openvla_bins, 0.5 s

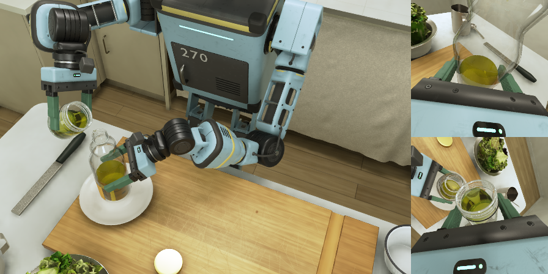R -302 -34 868, -6 97 23, -57 16 -81, 71. L -250 92 992, -88 45 14, -27 -72 64, 84. Camera 1910, 1 -65 -76

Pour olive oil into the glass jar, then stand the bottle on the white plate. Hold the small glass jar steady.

135 130 128 131 123 133 142 128 128 128 128 128 128 171
